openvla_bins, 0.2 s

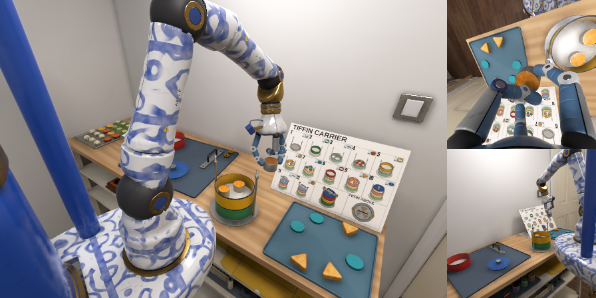R 150 40 697, 7 97 23, -16 -22 96, 41, tips 0 23 110, 25 16 147, -30 13 148. Base. Camera 648, 0 -87 -50

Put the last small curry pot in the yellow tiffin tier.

97 122 139 125 106 115 47 128 128 128 128 128 128 128 128 128 128 128 128
